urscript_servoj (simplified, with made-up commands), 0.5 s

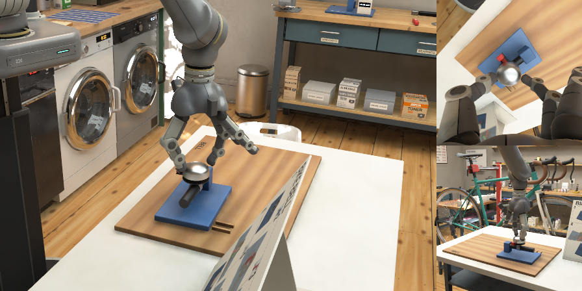R joints -5 41 3 99 -15 46 -69, 622 70 988, 0 0 -100, 39 92 0, 50, tips 0 -38 175, 30 123 159, 0 36 178, -30 124 158. Torso joints 890. Camera 1243 -713 1478, -53 74 -42, 80 60 4
servoj([-0.0883, 0.7160, 0.0507, 1.7339, -0.2698, 0.8023, -1.2112])
rq_move(171)
set_thumb([0.000, -0.038, 0.175])
set_index([0.030, 0.123, 0.159])
set_middle([0.000, 0.036, 0.178])
set_ring([-0.030, 0.124, 0.158])
set_torso([0.890])

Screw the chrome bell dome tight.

servoj([0.1001, 0.7346, 0.2930, 1.7401, -0.5193, 0.8271, -2.1460])
set_index([0.030, 0.124, 0.157])
set_middle([0.000, 0.035, 0.178])
set_ring([-0.030, 0.125, 0.157])
